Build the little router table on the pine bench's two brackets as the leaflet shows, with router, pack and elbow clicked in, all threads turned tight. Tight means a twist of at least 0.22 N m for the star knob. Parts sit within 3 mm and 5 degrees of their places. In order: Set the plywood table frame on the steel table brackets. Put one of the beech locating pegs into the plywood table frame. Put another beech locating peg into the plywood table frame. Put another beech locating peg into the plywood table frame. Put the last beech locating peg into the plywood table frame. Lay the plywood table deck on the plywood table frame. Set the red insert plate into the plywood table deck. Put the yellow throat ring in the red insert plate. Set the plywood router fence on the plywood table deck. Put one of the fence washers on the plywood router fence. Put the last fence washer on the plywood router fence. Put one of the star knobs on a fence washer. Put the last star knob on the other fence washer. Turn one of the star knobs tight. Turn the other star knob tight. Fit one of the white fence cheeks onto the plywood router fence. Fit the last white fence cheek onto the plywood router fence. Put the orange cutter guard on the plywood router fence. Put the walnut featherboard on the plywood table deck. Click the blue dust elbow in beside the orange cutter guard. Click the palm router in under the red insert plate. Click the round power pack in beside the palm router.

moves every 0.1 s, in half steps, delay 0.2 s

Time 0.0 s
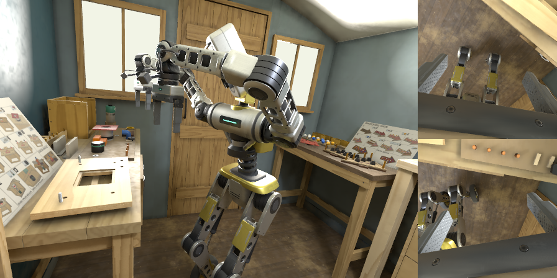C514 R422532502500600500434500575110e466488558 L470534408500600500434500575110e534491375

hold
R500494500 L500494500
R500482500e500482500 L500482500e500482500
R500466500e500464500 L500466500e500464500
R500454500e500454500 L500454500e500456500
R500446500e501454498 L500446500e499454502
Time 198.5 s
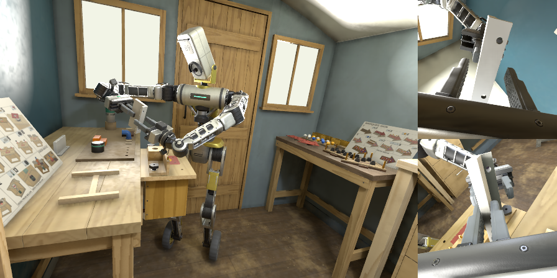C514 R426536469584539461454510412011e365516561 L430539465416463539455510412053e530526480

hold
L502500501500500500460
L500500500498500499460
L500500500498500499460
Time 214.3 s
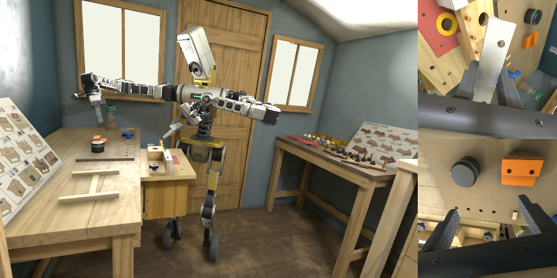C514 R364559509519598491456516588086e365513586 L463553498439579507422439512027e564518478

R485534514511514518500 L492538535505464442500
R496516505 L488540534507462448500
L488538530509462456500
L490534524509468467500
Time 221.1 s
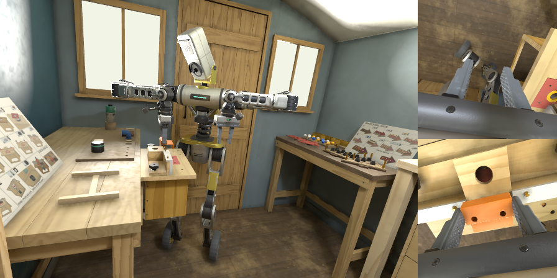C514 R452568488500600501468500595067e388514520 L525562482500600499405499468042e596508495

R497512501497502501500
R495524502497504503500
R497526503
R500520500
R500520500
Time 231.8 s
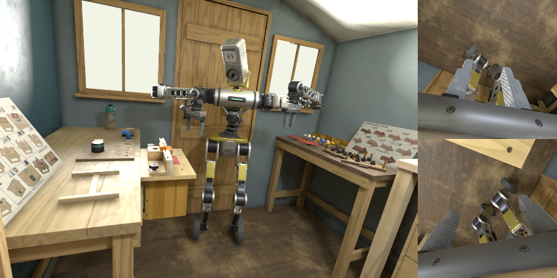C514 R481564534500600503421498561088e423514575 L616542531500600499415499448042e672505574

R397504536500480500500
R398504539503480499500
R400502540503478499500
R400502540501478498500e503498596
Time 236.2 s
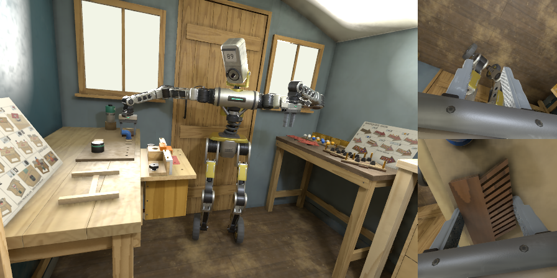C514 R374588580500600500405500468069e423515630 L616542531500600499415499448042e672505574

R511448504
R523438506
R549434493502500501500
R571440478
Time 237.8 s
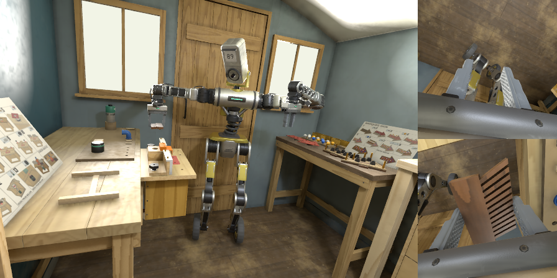C514 R432566551500600501405500468069e420512620 L616542531500600499415499448042e672505574

R590518440
R588522441
R589526444
R587530443
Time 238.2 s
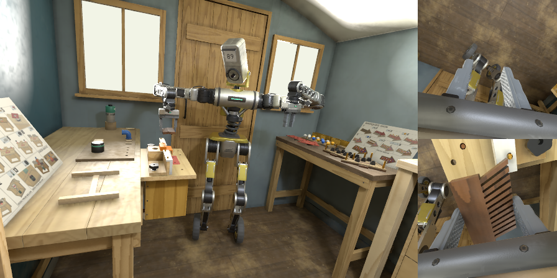C514 R452569538500600500405500468069e418513599 L616542531500600499415499448042e672505574

R581540448
R571548454498500499500e526516412
R550552471e520512441
R527546484
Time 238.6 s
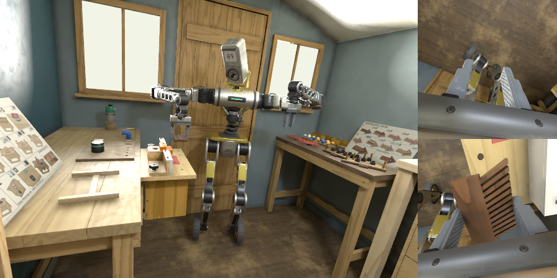C514 R470577527500600501405500468069e422517577 L616542531500600499415499448042e672505574

R510528495
R502510501
R500500500
hold
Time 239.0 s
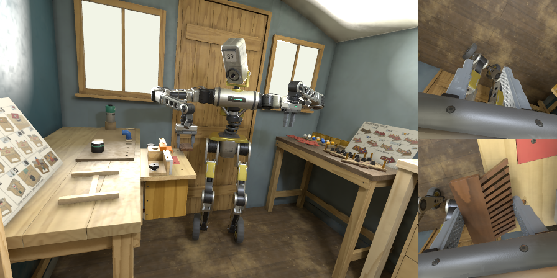C514 R476585523500600500405500468069e424518573 L616542531500600499415499448042e672505574

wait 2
R477502492
R456504485500502500500
R453504484
R462506487
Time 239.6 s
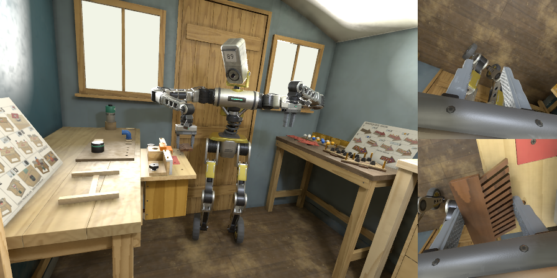C514 R472586522500600500405500468069e423518575 L616542531500600499415499448042e672505574

R474508491
R481510494
R489514496
R496518499
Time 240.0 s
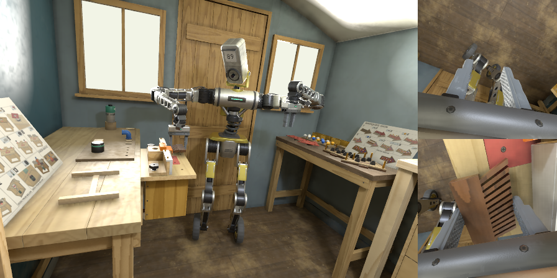C514 R465587520500600500405500469069e422518577 L616542531500600499415499448042e672505574

R500520500
R500518500
R500512500
hold
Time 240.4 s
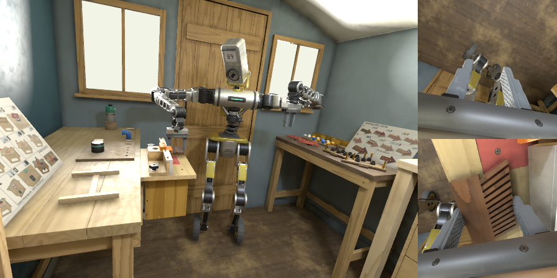C514 R464591520500600500405500469069e422519576 L616542531500600499415499448042e672505574

hold
R500500500501500498513
hold
R500500500500500500500
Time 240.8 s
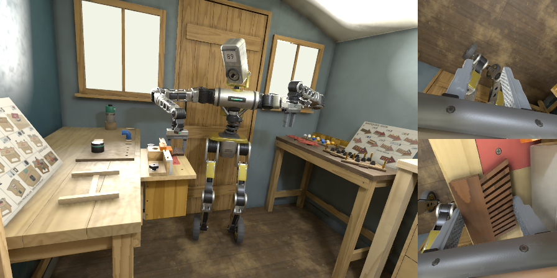C514 R464592520500600500405500469069e422519576 L616542531500600499415499448042e672505574

hold
R502484501
R506454502498502499500
R505424510496512494500
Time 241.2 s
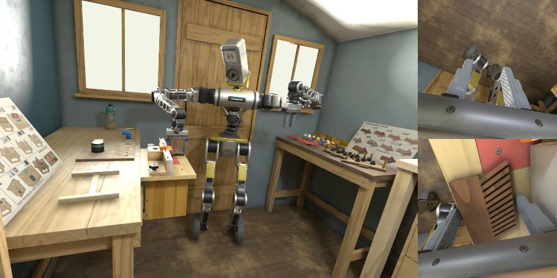C514 R464591520500600500405500469082e422519576 L616542531500600499415499448042e672505574

R502408524496528488500
R481414536497542484500
R446436545501552484500
R419460551505558485500
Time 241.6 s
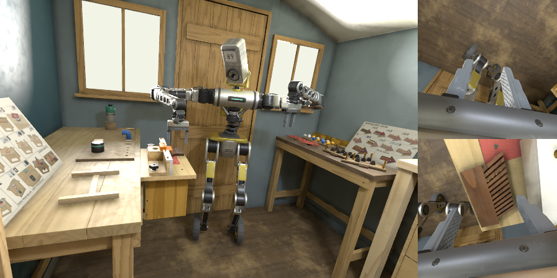C514 R465575523506600496402505483082e419515586 L616542531500600499415499448042e672505574

R406478552506558487500
R401488548505554491470
R398496545506550494500e505498578
R396498545508550496500e508504564
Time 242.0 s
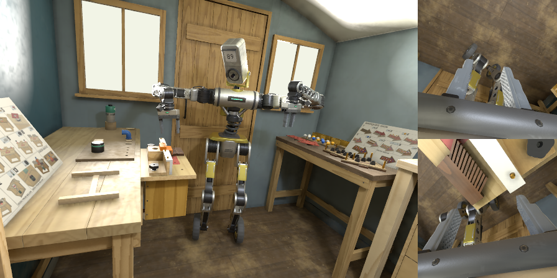C514 R447567534514599495404515525082e418512608 L616542531500600499415499448042e672505574

R396498545506548500500
R397498543504546501500
R395498542505546504500
R393498541504546506500
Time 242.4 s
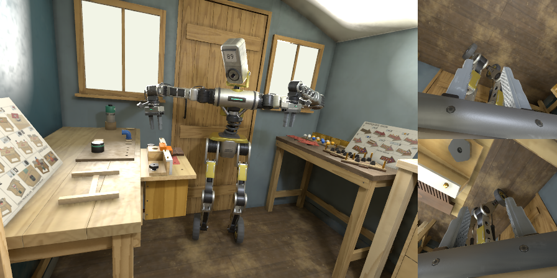C514 R422566545514599493423516561052e420512621 L616542531500600499415499448042e672505574

R391498541504546508500e505500516
R392500537505544510500e502502507
R395504536507544511500e499502497
R412514529509540510500e496494486
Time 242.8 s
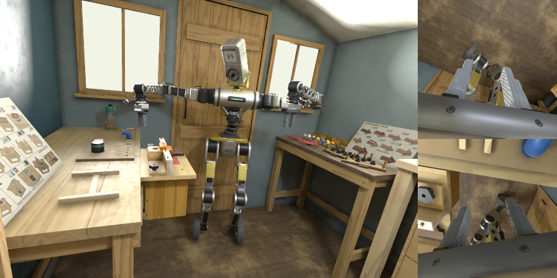C514 R401566553508599492444511582052e421511625 L616542531500600499415499448042e672505574

R442530520512532508500e493498478
R470530509513520506500
R489516502
R497504501502502501500
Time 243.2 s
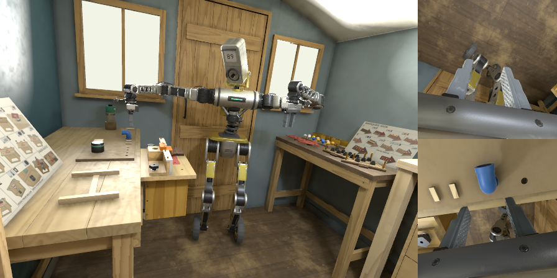C514 R385570558501600500469501595052e420511621 L616542531500600499415499448042e672505574

R502500501
hold
hold
R496510494500498500500
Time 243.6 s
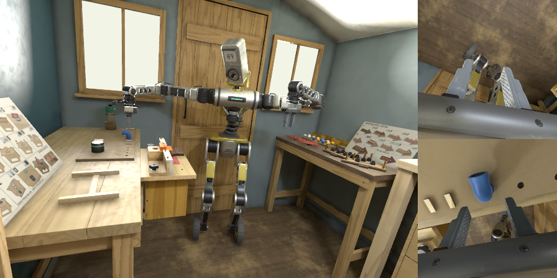C514 R385571559500600500470500595052e420511621 L616542531500600499415499448042e672505574

R491520490500496500500
R494532492
R499540497
R500542500
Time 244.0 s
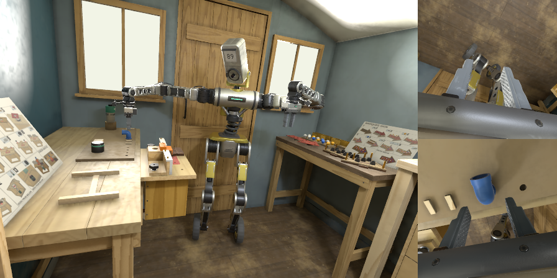C514 R383574557500600500468500595052e420511619 L616542531500600499415499448042e672505574

R500544500
R500542500
R500538500
R500522500
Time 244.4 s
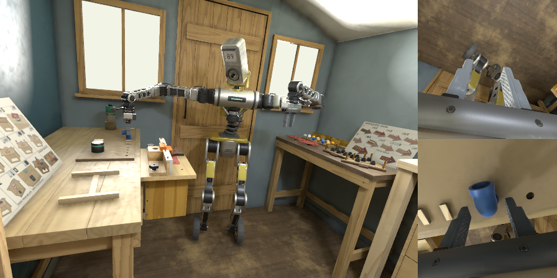C514 R383583557500600501468500595052e419511617 L616542531500600499415499448042e672505574

R500508500
hold
R500500500
R500500500500500500460
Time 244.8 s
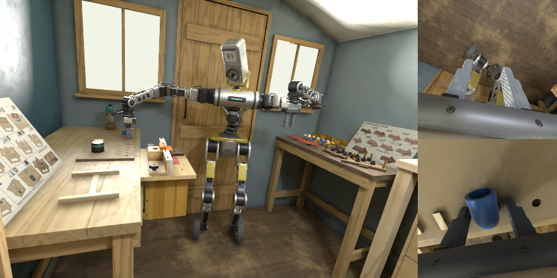C514 R383587557500600500468500595052e419512616 L616542531500600499415499448042e672505574

R500500500500500500460
R500500500500500500460
R500500500500500500490
R500496500500500500490
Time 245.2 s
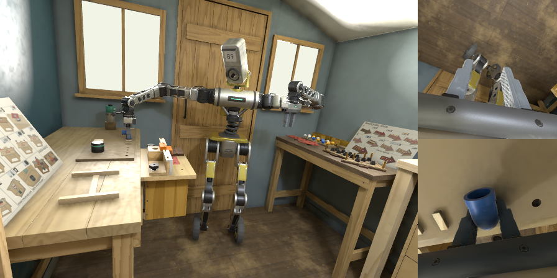C514 R383588557500600500468500595028e419512616 L616542531500600499415499448042e672505574

R500482500500500500490
R503466497
R515458482
R529458464
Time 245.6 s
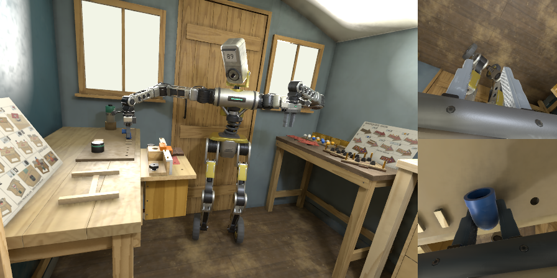C514 R384584557500600500468500595028e419511617 L616542531500600499415499448042e672505574

R548464440503502499500
R562470424
R568476418503500499500
R569480416502500501500
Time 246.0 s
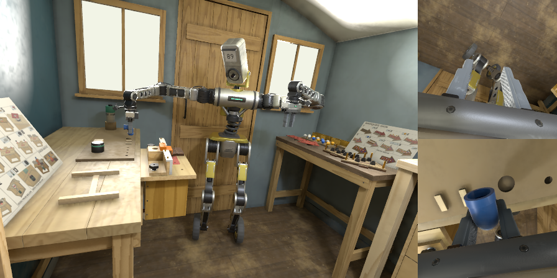C514 R393576545501600501469499595028e418511611 L616542531500600499415499448042e672505574

R571482416502500501500
R571484416
R572486415
R572488415502500501500
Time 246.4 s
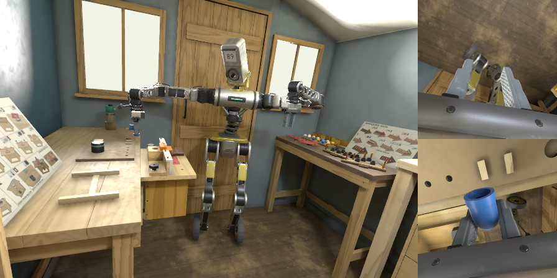C514 R408572527500600503469497595028e418513597 L616542531500600499415499448042e672505574

R571488416
R569488416500498500500e521502414
R570490414e527496414
R572492415
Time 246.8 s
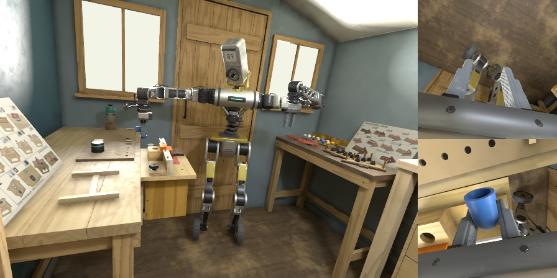C514 R424569509500600504469496595028e421515579 L616542531500600499415499448042e672504574

R570494418
R565496423497500501500
R549502438494500500500
R534506457492500499500
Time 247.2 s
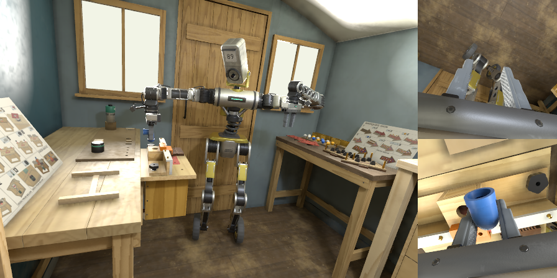C514 R438568491500600504468496595028e430515560 L616542531500600499415499448042e672505574

R515506480
hold
R500502500
hold
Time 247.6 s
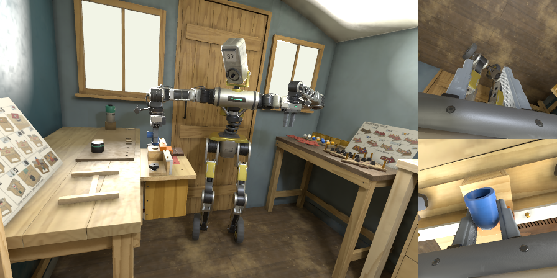C514 R443569485500600500468500595028e433516556 L616542531500600499415499448042e672505574

R500502500
R500514500
R499526502501502498500
R499526502
R500520500
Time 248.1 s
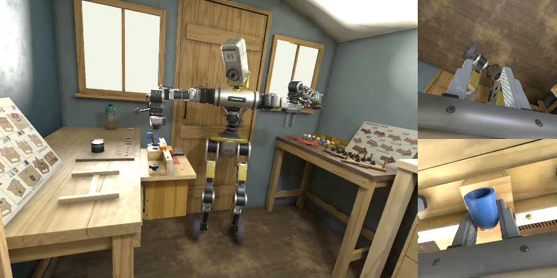C514 R443572485501600501469500595028e433517556 L616542531500600499415499448042e672505574

R500516500
R500514500
R500510500
hold
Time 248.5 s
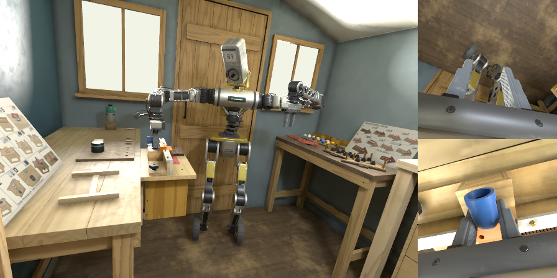C514 R443576485501600501469500595028e433518557 L616542531500600499415499448042e672505574

hold
R500512500
R500520500
R500526500
R500534500
hold
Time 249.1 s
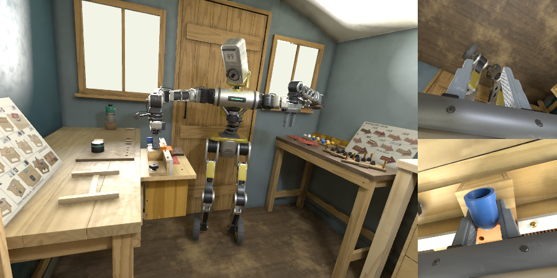C514 R443576485501600500469500595028e433518556 L616542532500600499415499448042e672505574

hold
hold
R500526500
R500516500
R500506500
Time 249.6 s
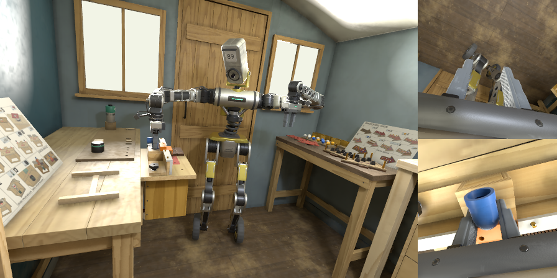C514 R443576485501600500469500595028e433518556 L617542532500600499415499448042e672505574

R500498500
hold
R500498500500500500500
hold
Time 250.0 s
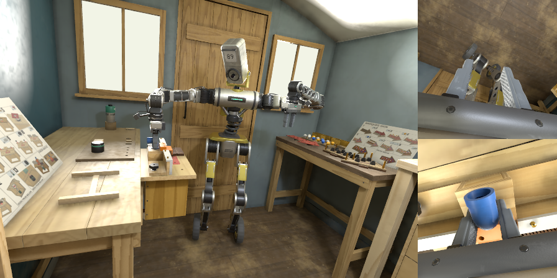C514 R443575485501600501469500595028e433518556 L616542531500600499415499448042e672505574

hold
R500498500
hold
R500504500
R500514500
R500520500
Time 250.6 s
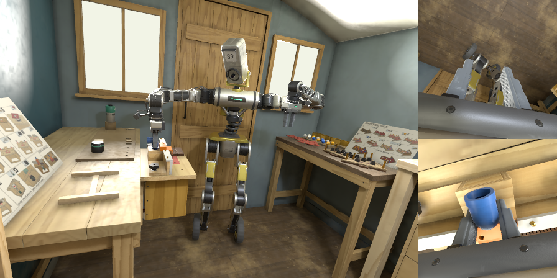C514 R443575485501600501469500595028e433518557 L616542531500600499415499448042e672505574

R500528500e501500496
R500536500e502506501
R500542500e502514501
R500544500e503514499
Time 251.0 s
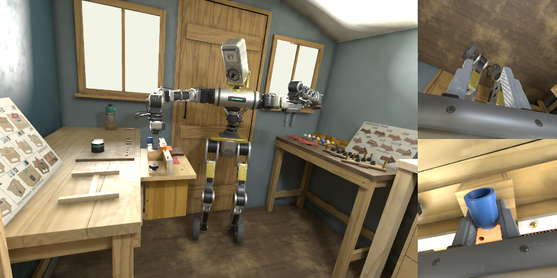C514 R443576485500600500469501595028e433518556 L617542532500600499415499448042e672505574

Re503514499
hold
hold
hold
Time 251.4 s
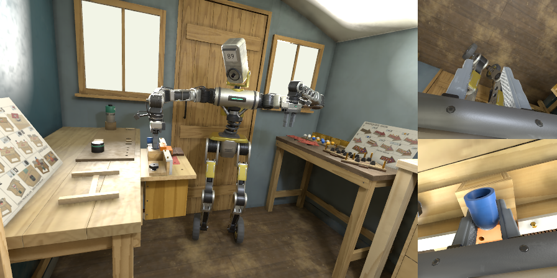C514 R443576485500600499470501595028e433518556 L617542532499600499415499448042e672504574

hold
R500534500
R500522500
R500510500
R500500500
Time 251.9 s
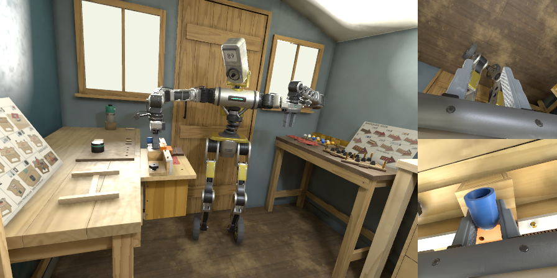C514 R443576485500600500469500595028e433518556 L617542532500600499415499448042e672504574

R500498500
hold
hold
hold
